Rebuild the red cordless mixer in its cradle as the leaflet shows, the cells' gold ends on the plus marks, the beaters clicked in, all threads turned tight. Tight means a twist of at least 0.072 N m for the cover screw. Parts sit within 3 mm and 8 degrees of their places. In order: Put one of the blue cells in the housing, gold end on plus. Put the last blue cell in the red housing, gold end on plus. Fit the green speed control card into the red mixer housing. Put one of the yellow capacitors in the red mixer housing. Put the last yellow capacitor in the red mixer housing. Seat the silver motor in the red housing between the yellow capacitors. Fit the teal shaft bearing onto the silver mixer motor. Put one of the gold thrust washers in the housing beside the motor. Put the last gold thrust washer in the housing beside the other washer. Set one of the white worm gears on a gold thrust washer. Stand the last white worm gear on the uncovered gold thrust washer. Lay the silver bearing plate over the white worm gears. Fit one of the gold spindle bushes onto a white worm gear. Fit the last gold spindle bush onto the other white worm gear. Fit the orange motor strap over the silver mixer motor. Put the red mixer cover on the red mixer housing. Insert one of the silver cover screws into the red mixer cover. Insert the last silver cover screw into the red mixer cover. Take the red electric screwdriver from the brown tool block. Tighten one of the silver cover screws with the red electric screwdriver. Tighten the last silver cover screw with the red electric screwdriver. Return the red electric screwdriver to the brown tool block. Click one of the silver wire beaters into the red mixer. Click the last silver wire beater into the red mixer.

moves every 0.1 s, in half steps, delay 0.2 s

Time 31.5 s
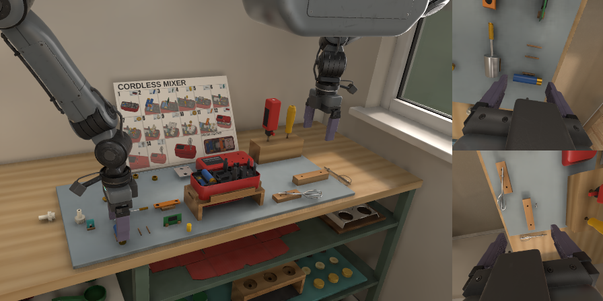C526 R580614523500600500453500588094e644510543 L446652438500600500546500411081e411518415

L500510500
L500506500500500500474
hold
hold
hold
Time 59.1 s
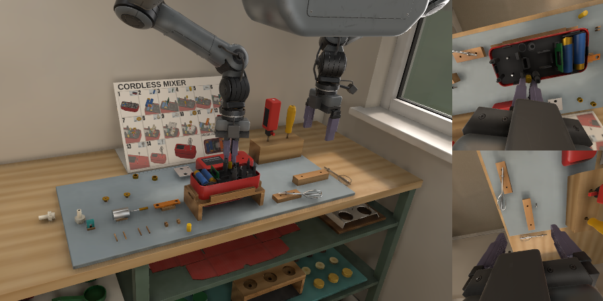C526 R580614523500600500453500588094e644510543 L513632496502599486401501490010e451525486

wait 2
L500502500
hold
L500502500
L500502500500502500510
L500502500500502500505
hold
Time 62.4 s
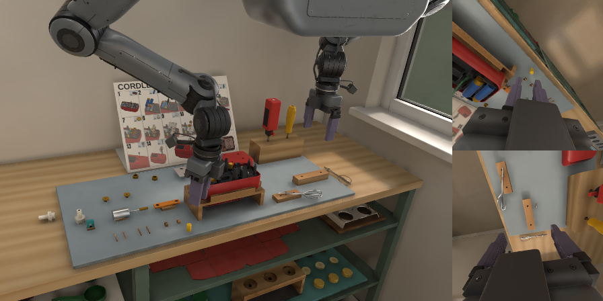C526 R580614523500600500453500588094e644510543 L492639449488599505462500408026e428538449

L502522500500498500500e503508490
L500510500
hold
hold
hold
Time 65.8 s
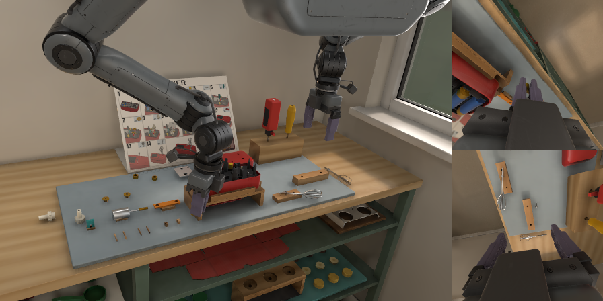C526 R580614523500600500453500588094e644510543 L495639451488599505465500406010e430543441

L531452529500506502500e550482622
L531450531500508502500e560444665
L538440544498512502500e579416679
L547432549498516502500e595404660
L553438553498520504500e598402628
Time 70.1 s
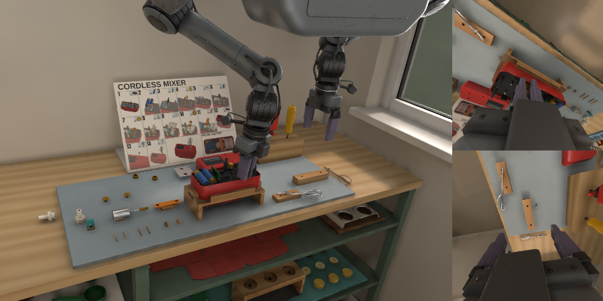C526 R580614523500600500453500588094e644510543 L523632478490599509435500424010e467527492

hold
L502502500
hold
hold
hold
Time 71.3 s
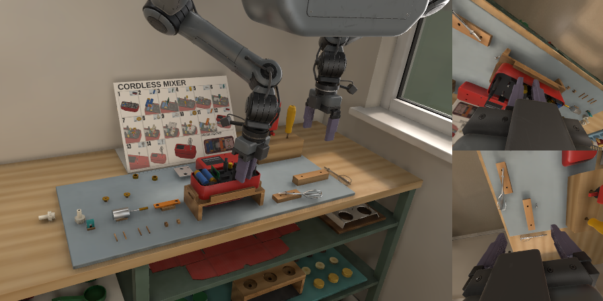C526 R580614523500600500453500588094e644510543 L522632477489599508435499424015e468528491

L511450491500492498500
L491452485500486498528e489478509
L466462479498478498500
L440476476498470498500
L420494474498464498500
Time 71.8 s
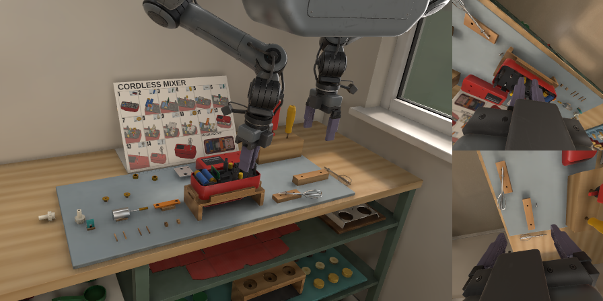C526 R580614523500600500453500588094e644510543 L521621474490599507444500417015e464523493

L406508473498462496500
L402518476498464496500
L402524476498466496500e378500397
L404528478498466496500e379510365
L400532476498466496500e397496365
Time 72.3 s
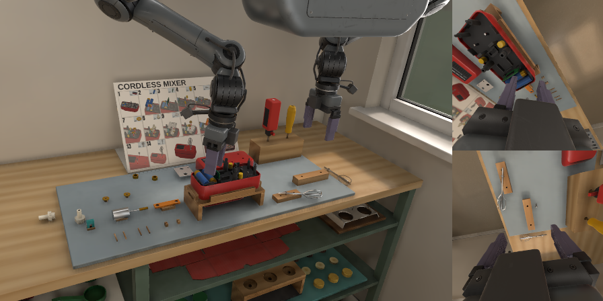C526 R580614523500600500453500588094e644510543 L496624468492600502475500403043e435521476

L401534480500466496500e418486371
L403536480500468496500e436486373
L401538480500468496500e453480389
L403538482500466496500e465474412
L405540483502466496500e477478429
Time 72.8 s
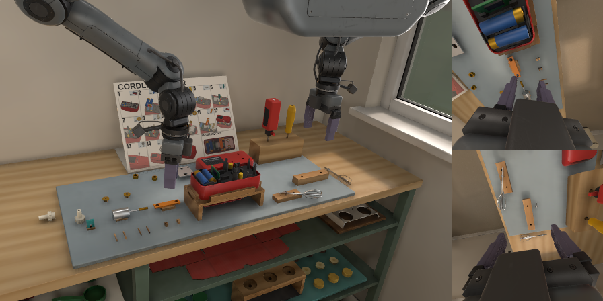C526 R580614523500600500453500588094e644510543 L469633462495600499507500400043e414518441

L413540483502468496500
L419538486500470496500
L433532489500472496500
L449526491502476498500
L465520492502482498500
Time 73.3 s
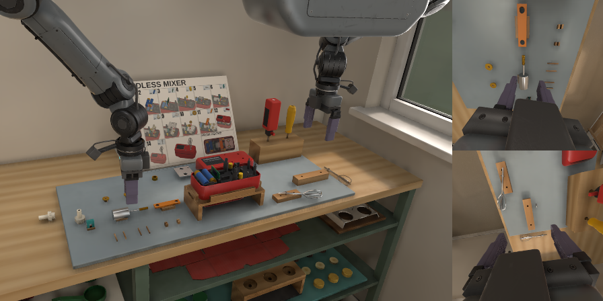C526 R580614523500600500453500588094e644510543 L446644458499600499537499407043e410515427

L480512498502486498500
L492506499
L498502500500498500500
hold
hold
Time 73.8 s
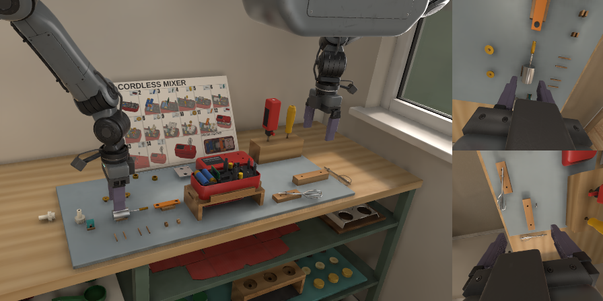C526 R580614523500600500453500588094e644510543 L440647457500600500546500411043e410515424

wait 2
L500508500
L500514500
L500518500
L500518500
L500518500
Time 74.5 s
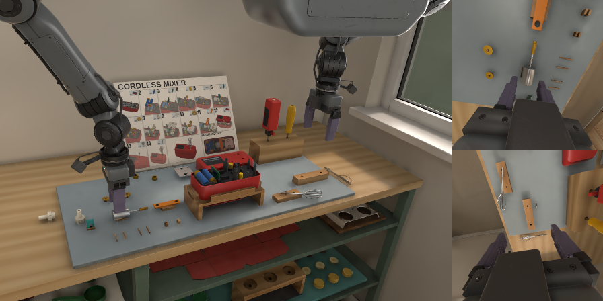C526 R580614523500600500453500588094e644510543 L440649457500600500546500411043e410517425

L500518500500498500500
L500518500
L500516500
L500512500
L500508500500500500475
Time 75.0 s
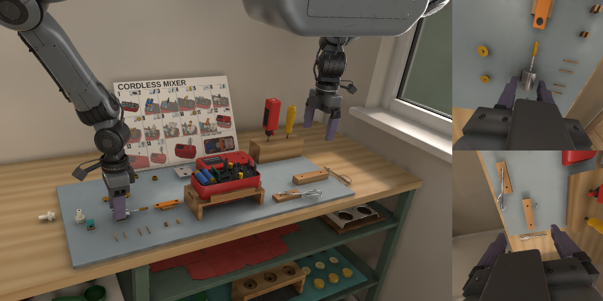C526 R580614523500600500453500588094e644510543 L440654457500600500547500412043e412520427

hold
hold
L500500500
hold
hold
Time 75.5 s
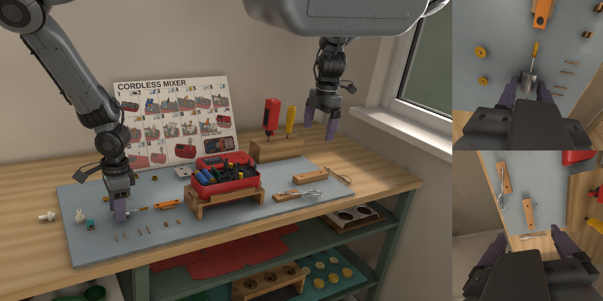C526 R580614523500600500453500588094e644510543 L440655457500600500547500412028e412521428

L500498500
L500486500e494486499
L502470502e490478495
L511452507e487472489
L531436511e487468491
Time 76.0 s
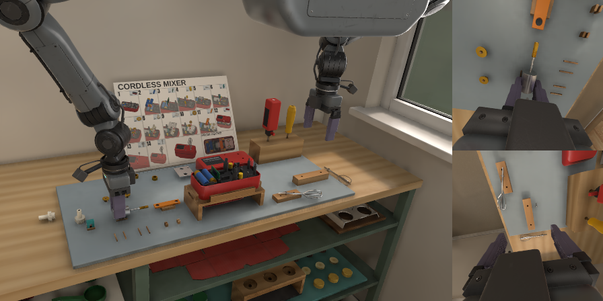C526 R580614523500600500453500588094e644510543 L440652457500600500547500412026e411518427

L556426522
L577424530
L589430533
L593436535
L597440538e518512578
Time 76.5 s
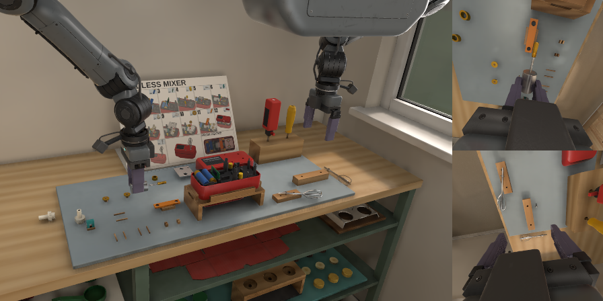C526 R580614523500600500453500588094e644510543 L457633463500600500547500412026e410513430

L601444538e529516595
L603450538500502500500e542522607
L605458539e555526612
L606466541e569526613
L605478539e580526606
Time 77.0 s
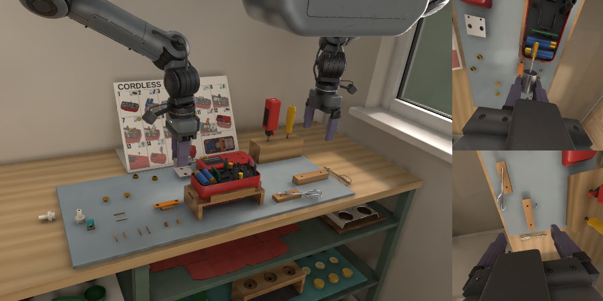C526 R580614523500600500453500588094e644510543 L485618474500600501546500411026e419518455

L593498533e579522590
L574516525e570518567
L548532519
L527542509
L510536503
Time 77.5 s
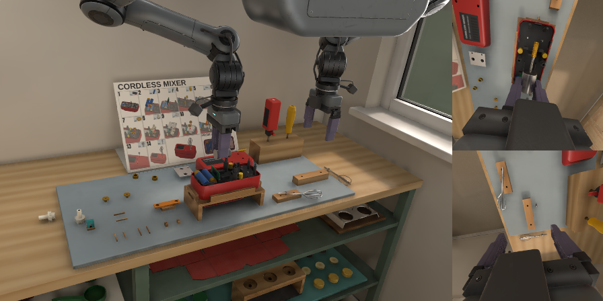C526 R580614523500600500453500588094e644510543 L507619482500600500546500411026e438525476

L502524502
L498510502
hold
hold
L500500500
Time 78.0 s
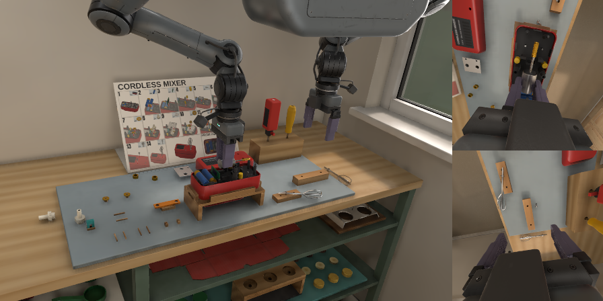C526 R580614523500600500453500588094e644510543 L508625482500600500546500411026e440528475

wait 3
L502506500
L502510500
L500514498
L500514500
L500512500
L500508500
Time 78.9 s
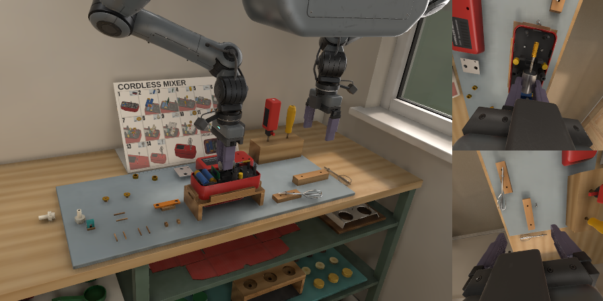C526 R580614523500600500453500588094e644510543 L509628482500600500546500411026e440530475

L500506500
L500506500
L500506500
L500506500
L500504500
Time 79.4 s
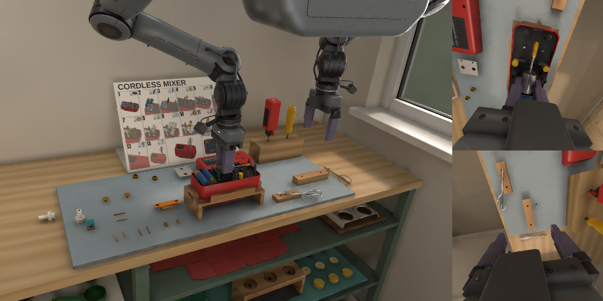C526 R580614523500600500453500588094e644510543 L509630482500600500546500411026e441531474

L500504500
hold
hold
hold
L500502500
